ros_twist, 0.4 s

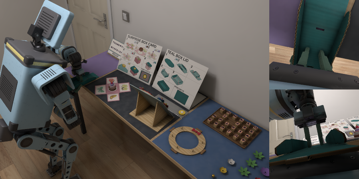R 343 81 816, 85 1 53, 2 -100 0, 101. L 377 81 817, 1 0 -100, 0 -100 0, 30. Base. Camera -290 -1365 1917, 51 60 -62, 75 -66 -3

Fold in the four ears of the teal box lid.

right_twist: {linear: {x: 0.000, y: 0.000, z: 0.000}, angular: {x: 0.00, y: 0.00, z: -0.02}}
right_gripper: {position: 0.095}
left_twist: {linear: {x: 0.013, y: -0.001, z: 0.096}, angular: {x: -0.01, y: 0.01, z: -0.01}}
left_gripper: {position: 0.060}
cmd_vel: {linear: {x: 0.000, y: 0.000}, angular: {z: 0.000}}
